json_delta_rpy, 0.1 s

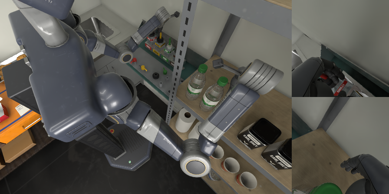R 493 -350 1232, 0 -1 -100, 94 34 -1, 96, tips 15 -12 123, 21 106 124, 4 106 125, -13 107 122, -28 104 102. L 601 273 1052, 3 -2 -100, -27 -96 1, 23, tips 13 -40 121, 24 -78 126, 6 -78 125, -10 -40 66, -21 -40 59. Base. Camera 58 -432 1744, 23 43 -87, 82 -57 -7

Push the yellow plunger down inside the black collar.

{"right": {"position": {"x": -0.6, "y": 0.3, "z": 0.4}}, "left": {"position": {"x": -0.4, "y": 0.2, "z": 0.1}, "rotation": {"roll": 0.0, "pitch": 0.1, "yaw": -0.2}, "grip": 0.66, "thumb": {"thumb_x": 1.1, "thumb_y": -14.1, "thumb_z": 2.2}, "index": {"index_x": -0.2, "index_y": 3.2, "index_z": -0.1}, "middle": {"middle_x": 0.7, "middle_y": 3.1, "middle_z": -0.5}}}
